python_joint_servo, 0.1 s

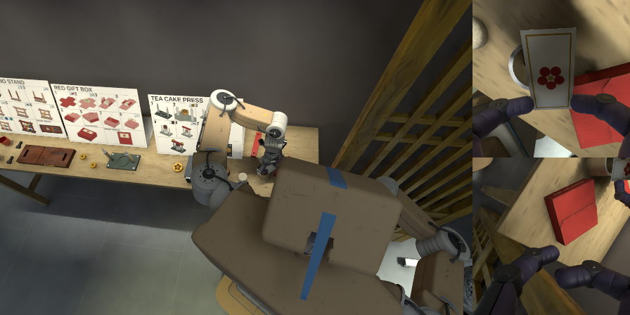R joints 63 9 -76 101 -67 -35 96, 354 55 148, 22 50 -84, 33 77 55, 0, tips 0 0 146, 0 11 108. L joints 82 39 -106 106 -71 -11 -41, 340 273 76, -1 0 -100, 96 -28 -1, 33, tips 0 26 130, 0 -24 131. Torso joints 579. Base. Camera -133 26 1148, 35 33 -88, 61 -79 -5
right.servo_j([1.100, 0.161, -1.330, 1.769, -1.177, -0.603, 1.680])
right.gripper.move(0.000)
right.move_thumb(0.000, 0.000, 0.146)
right.move_index(0.000, 0.011, 0.108)
left.servo_j([1.439, 0.680, -1.855, 1.849, -1.245, -0.201, -0.708])
left.gripper.move(0.033)
left.move_thumb(0.000, 0.026, 0.130)
left.move_index(0.000, -0.024, 0.131)
torso.move(0.579)
base.move(0.000, 0.000, 0.000)

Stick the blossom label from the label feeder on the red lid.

right.servo_j([1.098, 0.161, -1.331, 1.767, -1.174, -0.604, 1.676])
right.move_thumb(0.000, 0.000, 0.147)
right.move_index(0.000, 0.012, 0.108)
left.servo_j([1.434, 0.559, -1.864, 1.706, -1.218, -0.171, -0.655])
left.gripper.move(0.018)
left.move_thumb(0.000, 0.023, 0.128)
left.move_index(0.000, -0.018, 0.129)
torso.move(0.581)
